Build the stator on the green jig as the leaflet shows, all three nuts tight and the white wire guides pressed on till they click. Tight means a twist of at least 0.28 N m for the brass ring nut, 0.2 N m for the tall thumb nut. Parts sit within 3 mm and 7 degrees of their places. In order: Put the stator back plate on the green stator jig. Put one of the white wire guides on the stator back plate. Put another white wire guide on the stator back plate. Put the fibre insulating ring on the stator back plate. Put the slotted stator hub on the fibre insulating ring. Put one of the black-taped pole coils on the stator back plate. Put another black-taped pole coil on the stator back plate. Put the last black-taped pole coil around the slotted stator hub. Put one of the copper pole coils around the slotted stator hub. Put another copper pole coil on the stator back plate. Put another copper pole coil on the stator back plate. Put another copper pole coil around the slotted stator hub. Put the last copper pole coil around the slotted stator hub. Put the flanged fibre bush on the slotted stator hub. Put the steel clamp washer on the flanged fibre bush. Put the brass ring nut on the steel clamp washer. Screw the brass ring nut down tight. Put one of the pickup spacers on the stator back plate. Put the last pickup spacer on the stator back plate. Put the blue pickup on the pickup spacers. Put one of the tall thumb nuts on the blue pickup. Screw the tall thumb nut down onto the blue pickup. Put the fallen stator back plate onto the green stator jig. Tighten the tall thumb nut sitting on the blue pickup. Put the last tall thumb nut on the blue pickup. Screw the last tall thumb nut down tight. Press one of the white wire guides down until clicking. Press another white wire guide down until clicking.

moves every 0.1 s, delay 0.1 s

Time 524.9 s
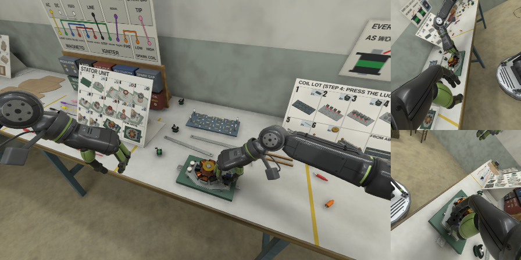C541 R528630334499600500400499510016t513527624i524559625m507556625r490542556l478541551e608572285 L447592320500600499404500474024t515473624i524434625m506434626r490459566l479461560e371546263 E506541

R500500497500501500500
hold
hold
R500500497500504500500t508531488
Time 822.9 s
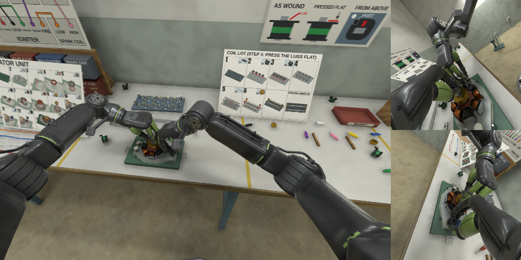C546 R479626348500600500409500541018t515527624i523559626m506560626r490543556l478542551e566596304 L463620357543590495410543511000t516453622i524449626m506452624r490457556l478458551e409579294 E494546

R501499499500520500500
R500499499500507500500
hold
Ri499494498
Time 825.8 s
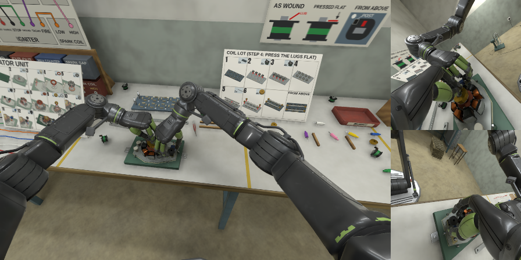C546 R479626348499600500422499438033t515523624i524570625m506570625r490540566l479539559e549582312 L463620357543590495411543511000t516453622i524449626m506453623r490457556l478458551e409579294 E494546

R501500499500501499500t500504500i500495500m500496500
Rt500504500i500495500m500496500 Li497511496
Rt500499500i500495500m500496500
Ri500494500m500496500 Li496509496
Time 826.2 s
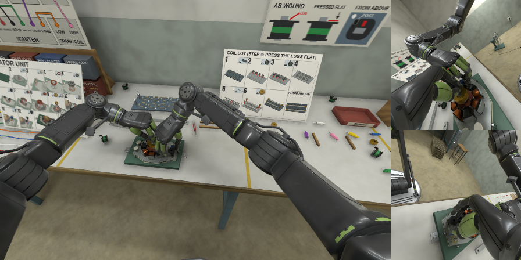C546 R479626348499600500422499438023t515526624i524563626m506565625r490540566l479539560e548582312 L462620357543590495410543511000t516452622i526449626m506453623r490457556l478458551e409579294 E494546

Ri500494500m500496500 Lt500495498i497505497m500502499
Ri499499499m500496500 Lt500492497i496510496m500503498
Rt500502500i499497499m501500500 Lt500494498i497506497m500502499
Rt501510498i499494498m500497498r500500499l500500499 Lt500496498l501501501
Rt501517496i499490497m500494497r500500497l500500497 Lt500497499i497505498m500501500r500500501
Rt502520494i498489496m499491496 Lt500493497i498507497m500502499
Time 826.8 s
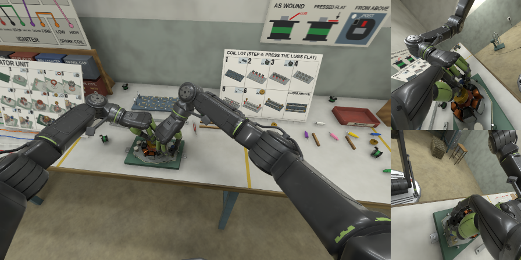C546 R479626348499600500422499438020t515526624i524560626m506561625r490540566l479539559e548582312 L463620357543590495410543511000t516452622i524449626m506453623r490457556l478458551e409579294 E494546

R501499500r500500497l500500497 Lt501492497m500503499r499500500
R501499500500503499500i497488496r500500497 Lm500503498r500500499l500499499
R501499500500519499500t501519495r500500497l501501498 Lt500494498i497506498m500502499
R501499501499532500500r500500497l501501498 Lt500496498i497505498m500501499
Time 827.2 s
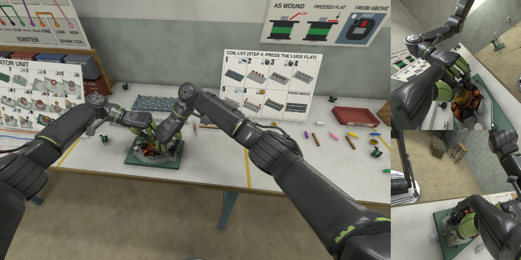C546 R479626348500600500421500439017t515527624i524559625m506560625r490540562l479539556e548583312 L463620357543590495410543511000t516453622i525450626m506453624r490457557l478459552e409579294 E494546

R501498501499524501500 Lt500492497i497510496m500503498l500500501
Rt504519495m500491497r500501497l500500498 Lt501492497i498508496
R501499500500502500500 Li497507497l501500500
R501499500500501500500 Lt500496498i497504498m500501499l501500500
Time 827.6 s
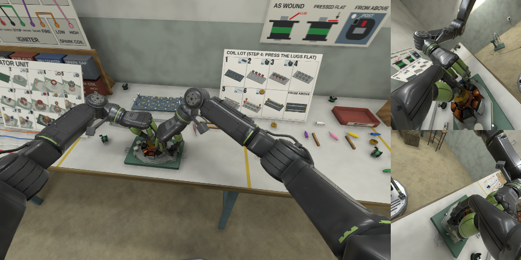C546 R479626348500600500406500466017t514527624i524559626m506561625r491540559l479540553e556588310 L463620357543590495410543511000t516453622i525451625m506453623r490457556l478458552e409579294 E494546

Rt503519494m500491496r499501499l500501499 Lt500496499r500500501
Lt500492497i498507497m500503499
R501499500500507500500 Lt501492497r499500500
R501499500500524500500r500501499l500501499 Lt500495498i498506497m500502499
